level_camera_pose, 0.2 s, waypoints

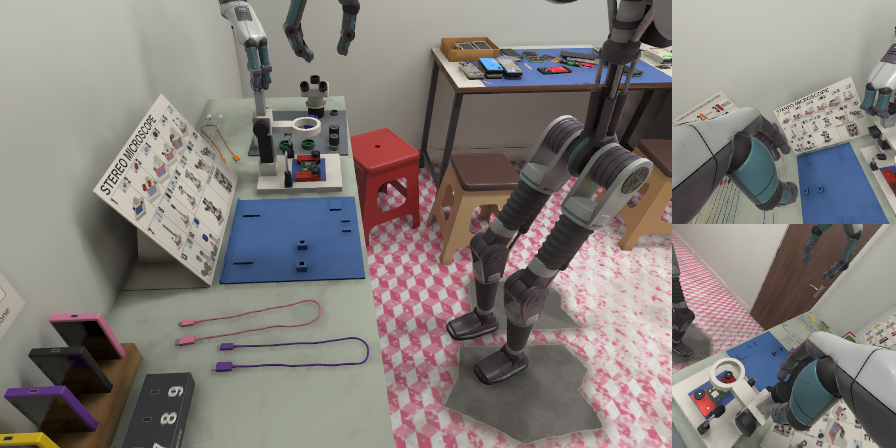R -200 383 1007, -1 100 -1, 37 0 -93, 38, tips 21 28 154, 34 87 155, 9 87 155. L -22 231 756, 0 100 0, 94 1 33, 47, tips 21 -24 153, 34 -92 155, 9 -92 154. Base. Camera 1478, 0 65 76, 100 1 0
R450596502499600499537500407038t500500500i500500500m500500500 L494558439500600500594501533047t500500500i500500500m500500500 B500500500

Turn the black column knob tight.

R450596501500600500576500435038 L494558439500600500594500533047i500499500
